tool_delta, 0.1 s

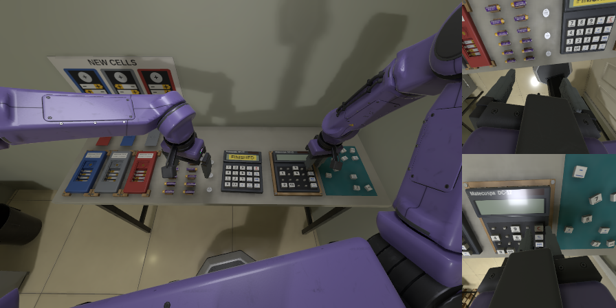R 306 586 357, -1 100 0, 99 1 15, 27. L -117 468 270, 0 100 0, 95 0 -31, 94. Base. Camera 649, 0 83 56, 100 0 0

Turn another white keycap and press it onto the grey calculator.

R516562501500500481500 L500500500500500500500
